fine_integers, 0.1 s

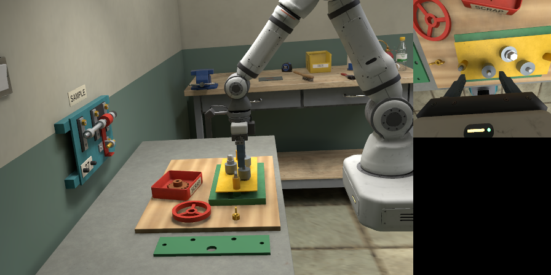R 480 -18 136, 0 0 -100, 3 -100 0, 78. Base. Camera 389 1242 589, 15 -95 -29, -99 -13 -8
47998,-1772,13594,31400,428,2,7762,0,0,0

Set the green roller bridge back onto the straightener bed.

49144,3047,13986,31410,430,-37,9912,1,1,-1
